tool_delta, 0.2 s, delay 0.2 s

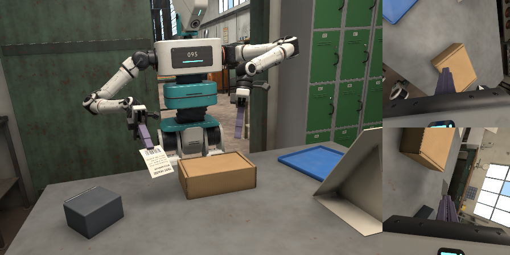R -158 296 807, 36 40 -84, 22 -91 -35, 0. L 158 310 924, -20 90 -38, -17 -42 -89, 0. Base. Camera 460, -2 28 96, 100 6 0

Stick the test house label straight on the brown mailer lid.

R593505499501485506499 L499544520498499510500 B500500500
